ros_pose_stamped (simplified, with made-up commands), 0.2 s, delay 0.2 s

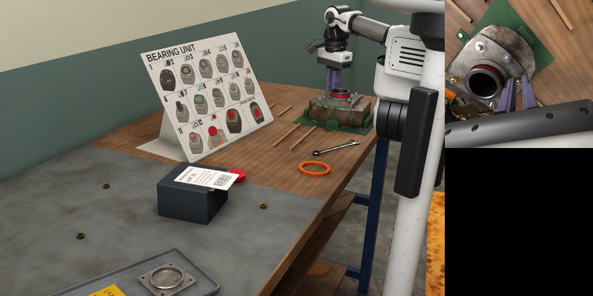R 733 -390 944, 0 -1 -100, 99 -16 0, 12. Base. Camera -245 845 1360, 72 -58 -38, -63 -78 0
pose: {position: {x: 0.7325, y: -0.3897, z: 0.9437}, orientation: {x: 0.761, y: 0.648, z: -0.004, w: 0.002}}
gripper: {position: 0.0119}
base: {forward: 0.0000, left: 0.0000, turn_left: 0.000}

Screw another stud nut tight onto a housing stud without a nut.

pose: {position: {x: 0.7325, y: -0.3898, z: 0.9436}, orientation: {x: 0.966, y: 0.260, z: -0.001, w: 0.003}}
gripper: {position: 0.0002}
base: {forward: -0.0001, left: -0.0001, turn_left: 0.000}
